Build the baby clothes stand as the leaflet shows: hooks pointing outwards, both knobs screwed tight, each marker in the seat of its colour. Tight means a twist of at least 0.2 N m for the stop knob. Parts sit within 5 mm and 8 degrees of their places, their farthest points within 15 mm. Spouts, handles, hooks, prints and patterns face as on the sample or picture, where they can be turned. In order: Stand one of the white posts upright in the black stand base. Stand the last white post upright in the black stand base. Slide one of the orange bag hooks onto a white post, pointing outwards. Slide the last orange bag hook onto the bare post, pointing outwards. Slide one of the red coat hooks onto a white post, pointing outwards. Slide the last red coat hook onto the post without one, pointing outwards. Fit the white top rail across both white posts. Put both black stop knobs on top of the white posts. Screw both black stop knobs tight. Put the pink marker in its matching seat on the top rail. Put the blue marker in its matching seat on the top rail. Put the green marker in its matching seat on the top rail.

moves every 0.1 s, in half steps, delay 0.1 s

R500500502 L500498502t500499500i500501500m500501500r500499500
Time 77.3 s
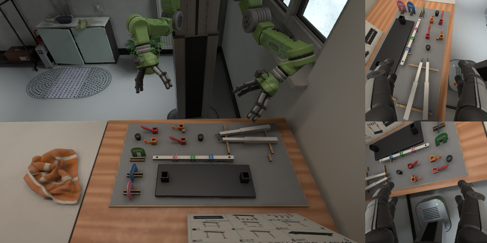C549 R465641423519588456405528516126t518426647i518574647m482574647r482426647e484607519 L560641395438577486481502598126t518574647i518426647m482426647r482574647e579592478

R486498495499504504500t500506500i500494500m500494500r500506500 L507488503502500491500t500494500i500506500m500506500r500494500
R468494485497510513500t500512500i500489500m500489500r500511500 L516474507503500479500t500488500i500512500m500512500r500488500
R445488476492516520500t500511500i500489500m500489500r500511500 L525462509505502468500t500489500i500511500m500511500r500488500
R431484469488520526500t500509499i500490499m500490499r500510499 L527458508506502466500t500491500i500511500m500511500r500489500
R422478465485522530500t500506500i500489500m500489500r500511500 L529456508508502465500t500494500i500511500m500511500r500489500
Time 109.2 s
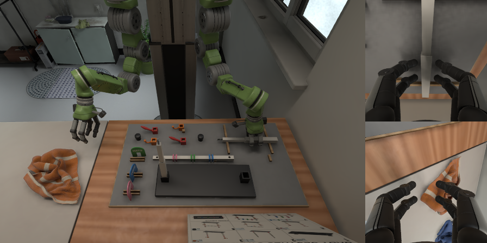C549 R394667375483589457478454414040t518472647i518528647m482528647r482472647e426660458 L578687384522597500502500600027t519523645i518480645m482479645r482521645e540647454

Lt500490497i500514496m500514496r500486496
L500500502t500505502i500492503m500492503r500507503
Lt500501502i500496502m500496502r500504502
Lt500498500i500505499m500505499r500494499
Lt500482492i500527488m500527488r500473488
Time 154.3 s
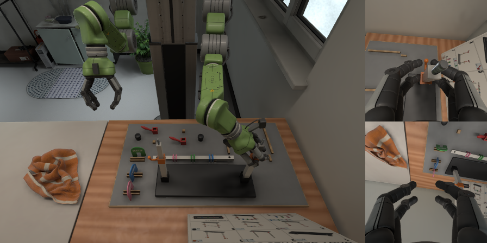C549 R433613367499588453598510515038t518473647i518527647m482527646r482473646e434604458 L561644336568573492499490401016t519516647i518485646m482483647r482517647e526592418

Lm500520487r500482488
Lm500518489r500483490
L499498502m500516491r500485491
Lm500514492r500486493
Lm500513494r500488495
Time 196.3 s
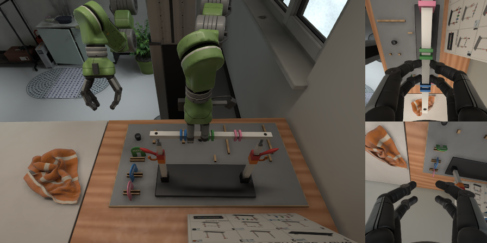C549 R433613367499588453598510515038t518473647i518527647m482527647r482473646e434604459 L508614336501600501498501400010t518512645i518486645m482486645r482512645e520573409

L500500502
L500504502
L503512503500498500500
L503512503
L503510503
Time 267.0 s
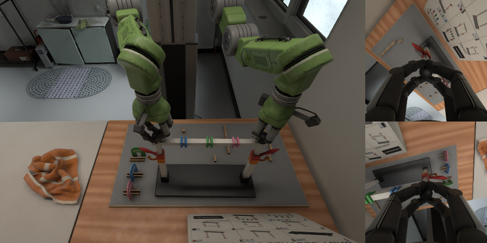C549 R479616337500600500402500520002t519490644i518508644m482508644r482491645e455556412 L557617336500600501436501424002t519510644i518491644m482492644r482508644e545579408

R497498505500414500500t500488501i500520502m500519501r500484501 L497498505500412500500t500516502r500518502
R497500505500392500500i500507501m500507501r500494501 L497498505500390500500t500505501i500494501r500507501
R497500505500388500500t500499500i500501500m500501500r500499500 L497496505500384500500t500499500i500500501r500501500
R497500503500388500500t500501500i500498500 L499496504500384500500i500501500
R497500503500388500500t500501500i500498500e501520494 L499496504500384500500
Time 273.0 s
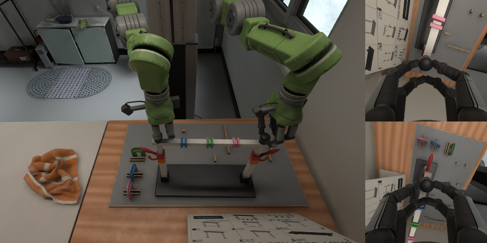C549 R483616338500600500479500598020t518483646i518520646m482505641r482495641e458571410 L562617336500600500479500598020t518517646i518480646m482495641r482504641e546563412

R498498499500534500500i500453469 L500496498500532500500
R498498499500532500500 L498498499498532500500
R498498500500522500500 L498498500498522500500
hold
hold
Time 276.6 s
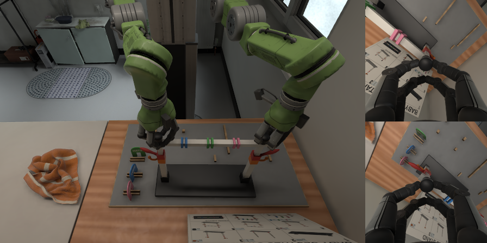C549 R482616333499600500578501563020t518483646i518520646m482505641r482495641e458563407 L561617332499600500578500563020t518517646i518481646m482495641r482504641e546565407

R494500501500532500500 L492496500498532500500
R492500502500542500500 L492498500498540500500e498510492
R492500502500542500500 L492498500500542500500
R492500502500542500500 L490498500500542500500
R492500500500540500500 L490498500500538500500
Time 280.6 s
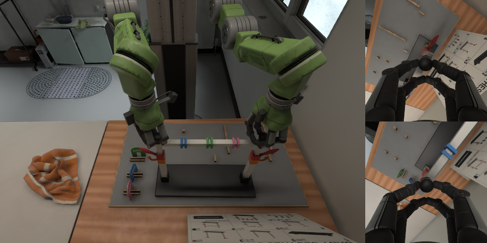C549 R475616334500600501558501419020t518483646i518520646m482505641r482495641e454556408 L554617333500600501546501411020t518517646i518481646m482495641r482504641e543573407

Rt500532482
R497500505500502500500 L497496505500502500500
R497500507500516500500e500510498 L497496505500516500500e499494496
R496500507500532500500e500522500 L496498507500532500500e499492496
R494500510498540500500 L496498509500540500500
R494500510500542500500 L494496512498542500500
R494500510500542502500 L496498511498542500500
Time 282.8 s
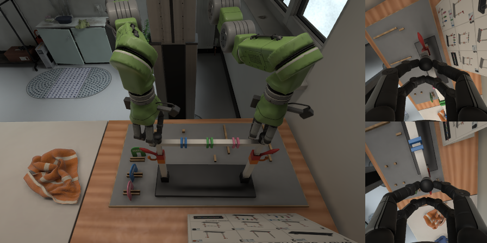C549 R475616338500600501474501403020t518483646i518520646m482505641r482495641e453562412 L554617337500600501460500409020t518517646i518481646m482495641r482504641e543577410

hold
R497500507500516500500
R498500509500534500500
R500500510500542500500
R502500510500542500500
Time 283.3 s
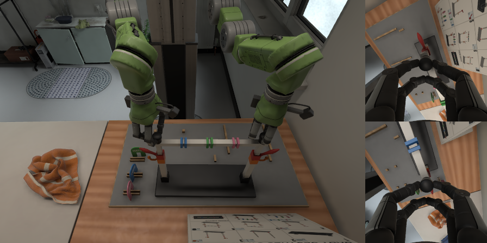C549 R475616338500600501460501408020t518483646i518520646m482505641r482495641e453562413 L554617337500600501460501409020t518517646i518481646m482495641r482504641e543577410

R502500508500542500500i499453468
R502500508500538500500
R499500506500524500500
R499500504500510500500
hold
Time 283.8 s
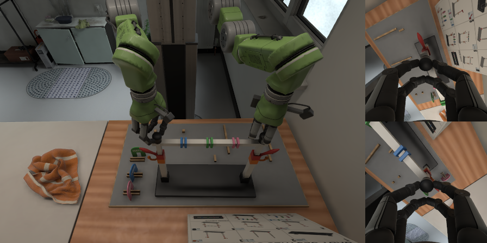C549 R476616340501600500435501424020t518483646i518520646m482505641r482495641e453560414 L554617337500600501460501409020t518517646i518481646m482495641r482504641e543577410

hold
R499500506500516500500
R502500508500532500500
R502500508500542500500
R504500507502542500500
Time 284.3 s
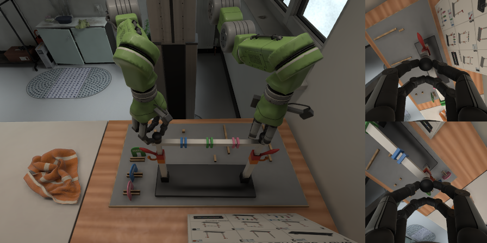C549 R476616340501600500425501434020t518483646i518520646m482505641r482495641e453559414 L554617337500600501460501409020t518517646i518481646m482495641r482504641e543577410

R504500507500542500500
R501500506500540500500
R499500506500526500500
hold
Re504542489 Lt500468483i501546469e501508494
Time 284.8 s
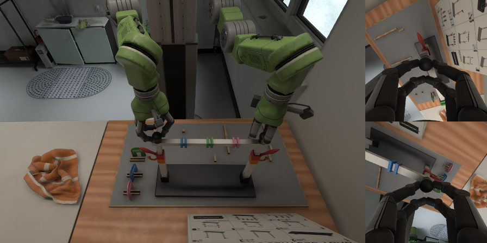C549 R477616341501600500408501460020t518483646i518520646m482505641r482495641e454557415 L554617337500600501460501409020t518517646i518481646m482495641r482504641e543577410

R499500502
hold
hold
R499500504500516500500e501506496
R501500506500534500500
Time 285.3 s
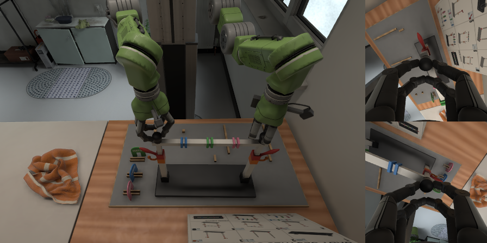C549 R477616341501600500408501460020t518483646i518520646m482505641r482495641e454557415 L554617337500600501460500409020t518517646i518481646m482495641r482504641e543579410

R503500505500542500500
R505500505500542500500
R505500503500542500500
R503500503500540500500
R501500504500526500500
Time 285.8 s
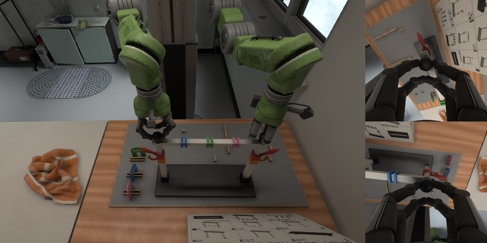C549 R479617341501600500400501495020t518483646i518520646m482505641r482495641e455556415 L554617337500600501460500409020t518517646i518481646m482495641r482504641e543579410

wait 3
Lt500483493i500527488m500517491r500483491
Lt500499500i500501500m500501500r500499500
Lt500501500i500499500m500499500r500501500
Lt500501500i500499500m500499500
Lt500502499i500499499m500499499r500501499
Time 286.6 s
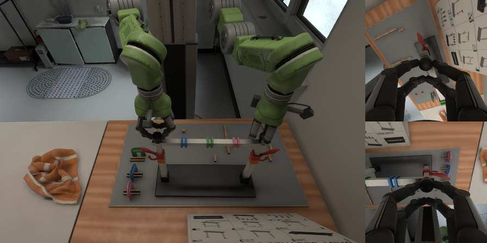C549 R479617341501600500400501503020t518483646i518520646m482505641r482495641e455556415 L554617337500600501460501409026t518520646i518478646m482492642r482506642e543579410

Lt500502500i500498500m500498500r500502500
Ri499453468 Lt500507500i500493500m500488502r500513502
Ri499453468 Lt500507500m500486503r500516503
Ri499453468 Lt500504500i500497500m500487503r500515503
Ri499453468 Li500501500m500492502r500509502
Ri499453468 L500496502m500495502r500505502
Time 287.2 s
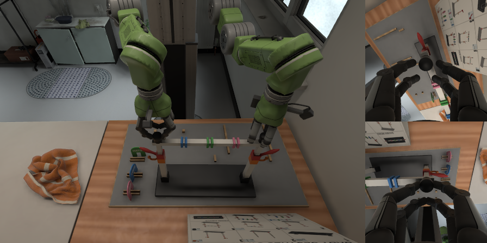C549 R479617341501600500400501503020t518483646i518519646m482505641r482495641e455556415 L554617337500600501460501409038t518527646i518473646m482477645r482523645e543579410

Ri499453468 L508496498m500497501
Ri499453468 L516496496r500502501
Ri499453468 L519498495
Ri499453468 L516498496t500496500i500504500m500505500r500495500
Ri499453468 L506498499500502500500m500505500
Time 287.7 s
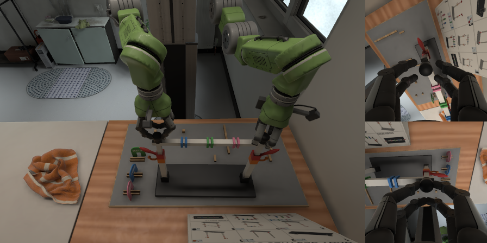C549 R479617341501600500400501503020t518483646i518520646m482505641r482495641e455556415 L558617336499600501460501409035t518526646i518475646m482475646r482525647e545577408

Ri499453468 L499498502500498500500t500496501i500504501m500505500r500495500
Ri499453468 L497496505500488500500t500496500i500504500m500504500r500496500
Ri499453468 L497496505500462498500t500496500i500504500
Ri499453468 L497496505500430498500t500492497i500512496m500512496r500488496
Ri498453468 L497498503500408500500t500499500i500502500m500501500r500499500
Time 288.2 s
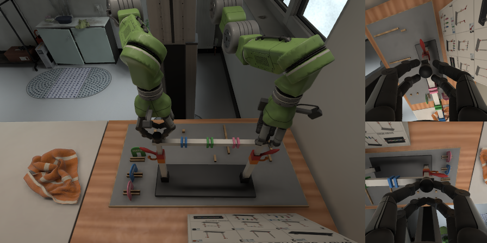C549 R479617341501600500400501503020t518483646i518519646m482505641r482495641e455556415 L558617335500600501484501401020t518518646i518482646m482483646r482517646e545576408

Ri498453468 L497498503500400500500t500495499i500508498m500508498r500491498
Ri498453468 L497498503500398500500t500502502i500496502m500495502r500505502
Rt501532483i498453468 L497498505500398498500t500502501
Ri498453468 L499498504500398498500
Ri498453468 L497496503500398500500e500488498
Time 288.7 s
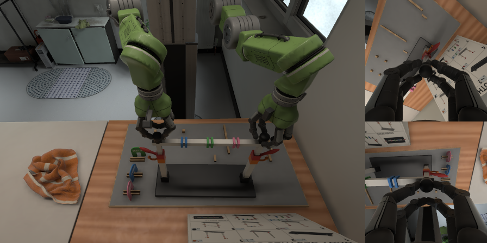C549 R479616341500600500400500503020t519483646i518519646m482505641r482495641e455556415 L558617335500600500567500426020t518518647i518482646m482483646r482518647e545573410

Ri498453468 L497498503500398500500t500495500i500505500m500505500r500495500
Ri498453468 L499498502500398500500t500495500i500505500m500505500
Ri499453468 L499498504500412500500t500495500i500505500m500505500
Ri499453468 L499496504500438500500t500495500i500505500m500505500r500495500
Ri499453468 L497498505500464500500t500495500i500505500m500505500r500495500
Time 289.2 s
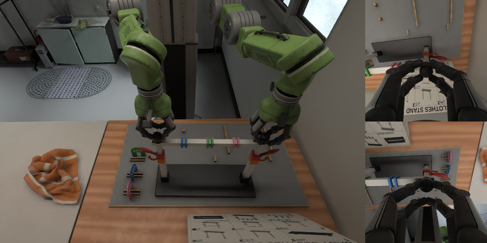C549 R479616341501600500400501503020t519483646i518519646m482505641r482495641e455556415 L558617336499600500600501495009t518512647i518487647m482488647r482513647e545570410

L497498503500482500500t500495500i500505500m500505500r500495500
L497498503500516500500t500495500i500506500m500505500r500494500
L497498503500564500500t500494500i500506500m500506500r500494500
L497498503500598500500t500492497i500512495m500512495r500488495
L497500503500610500500t500481488i500529482m500528483r500471482
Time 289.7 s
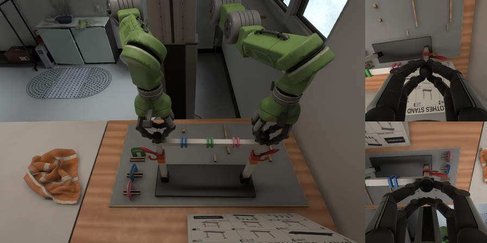C549 R479616341501600500400501503020t519483646i518519646m482505641r482495641e455556415 L558616336499600500594501466000t519507648i518491648m482493647r482508648e545570410

L499500502500612500500t499468478i500545466m500543467r500456466
L499498502498612500500t499468477i500545463m500544464r500455463
L497496503498612500500t499469479i500544465m500542466r500456465
L497496505500612500500t499470479
L497496505500612500500
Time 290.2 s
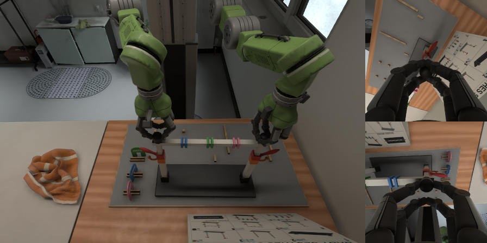C549 R479616341501600500400501503020t519483646i518519646m482505641r482495641e455556415 L558617336499600501523501403000t519503645i518494646m482496645r482505646e545574409

L497496503498612500500
L497496503498610500500
L497496503500610500500
L497496503500588500500
L497496503498548500500i500545464
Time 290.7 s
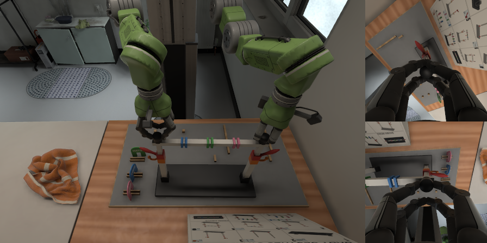C549 R479617341500600500400500503020t519483646i518519646m482505641r482495641e455556415 L558617335500600501436501423000t520502645i518493646m482497645r482506646e545577408

Lr500456464
Le502506491
hold
hold
hold
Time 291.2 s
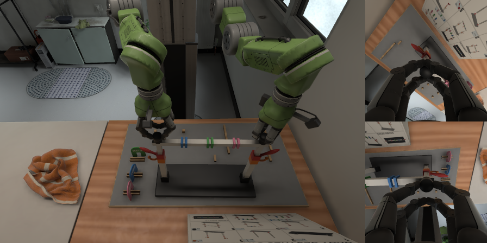C549 R479616341501600500400501503020t519483646i518519646m482505641r482495641e455556415 L558617335500600501432500427000t520502645i518493646m482497645r482506646e545578408

Rt499517493i500473488m500484491r500516491 L497496503500502500500t499476483i500541469m500536471r500460469
R497500503t499500500i500499500m500499500r500501500 L497496503500504500500t499494494i500520487m500515489r500481487
R497500495t500499500i500501500m500501500r500499500 Lt499516501i500492499m500488500r500509499
R497500486t501499500i500501500m500501500r500499500 L497496505500492500500t499524502i500481500m500477501r500519500
R496500482t501499500i500501500m500501500r500499500e502508475 L497494503500456500500t499523503i500480501m500477503
R494498483500494500500t500498500i500502500m500502500r500498500 L497498505500420500500t499515501m500483502r500514501
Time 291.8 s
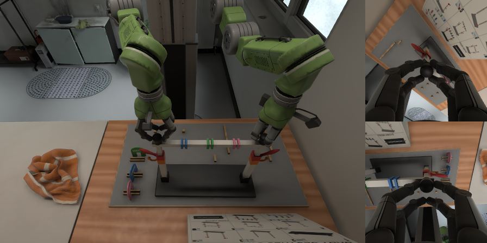C549 R479617339500600500400500503025t519481646i518522647m482507642r482492642e455556413 L558617335499600501440500420028t519523646i518479646m482480646r482521646e545577408

R495498489500458498500t499493500i500506500m500512502r500488502 L497498505500398498500t499504501i500495501m500493501
R499496496500418498500t499494500i500504500m500515503r500486503 L499498504500394498500i500499500m500498500r500502500
R499498504500396498500i500502500m500514504r500486503 L499496504500394500500t500498500
R499498504498392500500m500509503r500491502 L499498506500394500500
R497500505498392500500m500505502 L497498505502394500500
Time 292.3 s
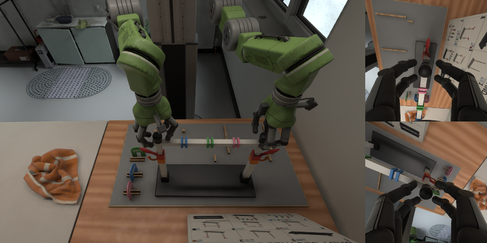C549 R479617337500600501419501441036t519474647i518526647m482523646r482477645e455559410 L558617335499600500527500404037t518526647i518473646m482474646r482526646e545574409

R499498504500392500500m500503501r500497501 L497498503502394500500
R497498503500390500500 L497496503500394500500
R499498502500390498500 L497498505500394500500
R497498505500392498500 L499498504500394500500
R497498505500392500500 L499498504500392500500
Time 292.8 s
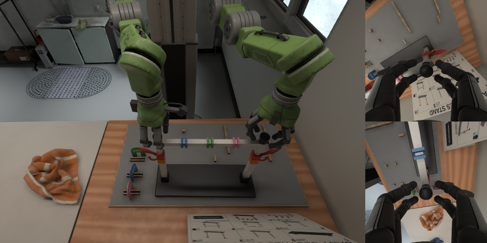C549 R479617337500600501503501400036t519474647i518526647m482526647r482474646e456563410 L558617335499600500594501465037t518526646i518473646m482474646r482526646e545569410

R497498505500392500500 L497498505500394500500
R499498504500392500500 L497498503500394498500
R499498502500392500500 L497496503500394500500
R499500502500392500500 L499496502500394500500
R497498503500392500500 L499496502500394500500
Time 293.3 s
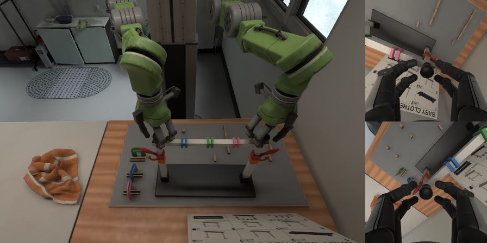C549 R479617337500600500583501444036t519474647i518526647m482526647r482474646e456567409 L558617335499600500583501555037t518526646i518473646m482474646r482526646e544564412

R497498505500392500500 L497498503502394500500
R497498505500390500500 L497498505500394500500
R497498505500390500500 L499498504500392500500
R497498505500392500500 L499498504500392500500
R499498504500392500500 L499496504500400500500
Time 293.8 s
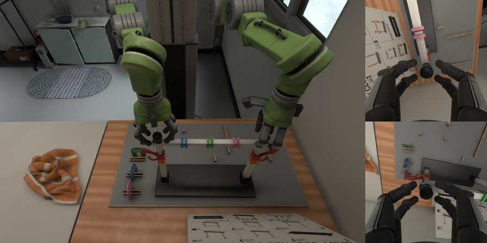C549 R479617337499600500593501536036t519474647i518526647m482526647r482474646e456570409 L558617335500600500504500600037t518526646i518473646m482474646r482526646e544557412

R499498504500392500500 L505498505500436500500
R497498503500392498500 L514498507
R497498503500392498500 L518498508
R497498505500392500500 L518498508
R499498504500392500500 L512498507
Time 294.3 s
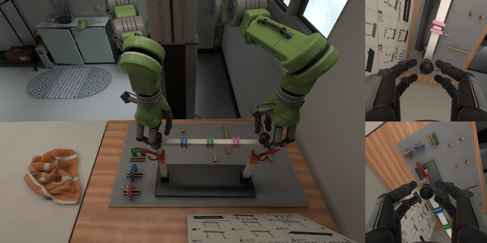C549 R479617337500600500524500597036t519474647i518526647m482526647r482474646e456573409 L561617336499600500476500597037t518526646i518473646m482474646r482526646e546557413

R499498504500398500500
R505498505500434500500
R514498509
R519498510500496500500
R517498510
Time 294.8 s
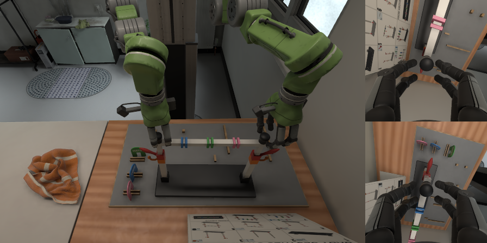C549 R482617337500600500476500597036t519474647i518526647m482526647r482474646e458574409 L562617337499600500476500597037t518526646i518473646m482474646r482526646e546557413

R510498508
R503498505
Re501512496 Le500552490
hold
hold
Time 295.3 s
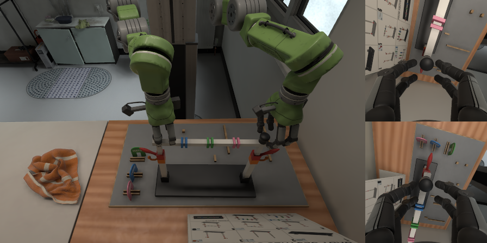C549 R484617338500600500476500597036t519474647i518526647m482526647r482474646e459575409 L562617337499600500476500597037t518526646i518473646m482474646r482526646e546563412

hold
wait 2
R497496505t500502499i500497499m500497499r500502499 L497496505500498498500t500499500i500501500m500501500r500499500
R495494505t500509498i500487497m500487497r500512497 L497494505t500492498i500511497m500511497r500490497
R495494505498500499500t500504500i500495500m500495500r500504500 Lt500498500i500502500m500502500r500499500
Rt500507501i500497501m500497501r500507501 Lt500495501i500505501m500505501r500495501
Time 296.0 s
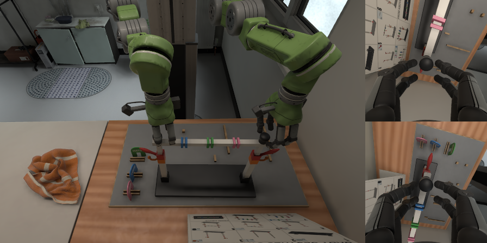C549 R483616338500600500476500597025t519479645i518520645m482519645r482480645e458575409 L562616337500600500475500597027t518522646i518478645m482479645r482522645e546563412

Rt500497501i500503501m500498501r500501502 Lr500494502
Rm500496500r500503500 Lt500496501i500504501m500504501r500497501
Rt500507497i500490497m500491497r500508497 Lt500500499i500500499m500505500r500495500
Rt500523492i500471488m500475488r500526488 Lt500489496i500514495m500513495r500487495
Rt500533484i500458476m500463476r500538476 Lt500477490i500532485m500529485r500470485
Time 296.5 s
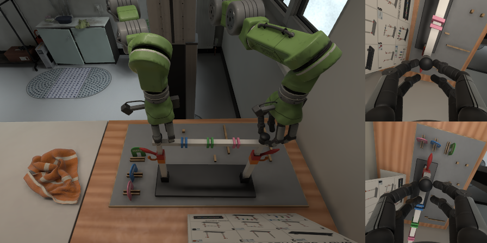C549 R483616338501600499476501597023t519480646i518520646m482512645r482487645e458575409 L562616337500600500475500597025t518520647i518479647m482483647r482517647e546563412

Rt500533481i500455471m500467476r500533476 Lt500467482i500544473m500539473r500460473
Rt500533481i500454470m500469478r500531478 Lt500467481i500545471m500531478r500469478
R497498505500502500500t500532482m500470479r500530479 L499498502500502500500t500466481i500545471
R499498502500512500500 L498498500500514500500m500531479r500470479
R498498500500526500500 L500498500500526500500i500546471
